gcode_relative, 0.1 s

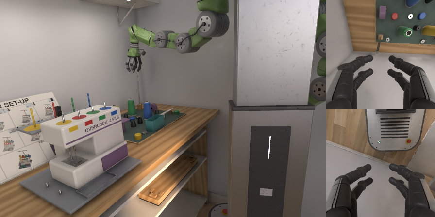R 229 -117 650, 0 0 -100, 0 100 0, 40, tips 18 -28 146, 18 28 147, -18 28 147, -18 -28 147. L 484 724 1099, 7 15 -99, -93 37 -1, 35, tips 18 26 146, 18 -26 147, -18 -26 147, -18 26 147. Base. Camera -970 236 1236, 94 19 -27, 18 -98 -7

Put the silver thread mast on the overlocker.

T1 G91 G1 X0.0 Y0.0 Z0.0 A0.0 B0.0 C0.0 S39.9
T2 G91 G1 X-0.3 Y0.8 Z-1.6 A0.1 B0.3 C-0.1 S35.8
